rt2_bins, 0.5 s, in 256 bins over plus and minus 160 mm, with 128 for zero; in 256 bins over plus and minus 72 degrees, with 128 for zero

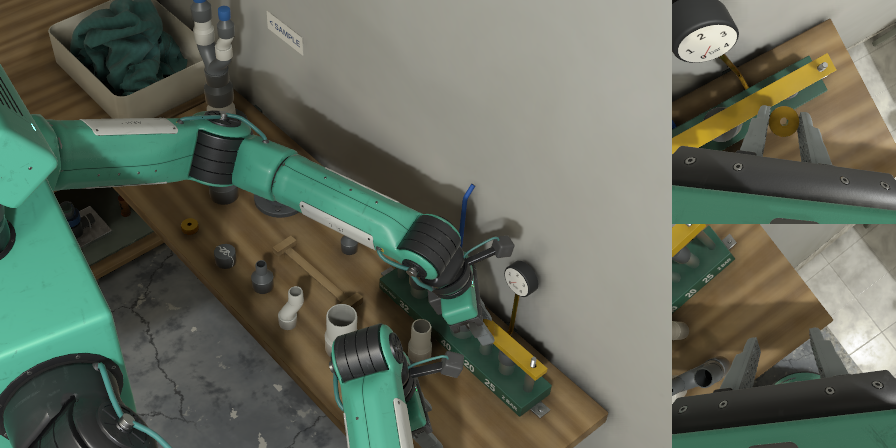R 526 -190 922, 41 -12 -90, -30 -95 -1, 55. L 706 -62 892, 40 -21 -89, -46 -89 0, 31. Base. Camera 49 -854 2190, 31 61 -73, 89 -46 -1

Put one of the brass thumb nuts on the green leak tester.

0 128 127 128 128 128 128 127 139 81 131 128 128 118 206 128 128 128
